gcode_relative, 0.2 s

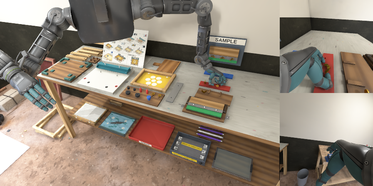R 630 -201 429, 9 51 -86, 84 43 34, 96, tips 15 -12 123, 21 106 124, 4 106 125, -13 107 122. L 185 678 8, 57 -13 -81, -22 -98 0, 25, tips 16 -19 107, 16 -75 108, 6 -43 75, -10 -40 66. Base. Camera 1230 104 869, -79 3 -62, 11 99 -9

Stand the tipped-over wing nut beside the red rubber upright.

T2 G91 G1 X0.0 Y0.0 Z0.0 A0.0 B0.0 C0.0 S19.2
T2 M100 (thumb) 0.8 -4.5 0.2
T2 M100 (index) 1.2 4.8 0.1
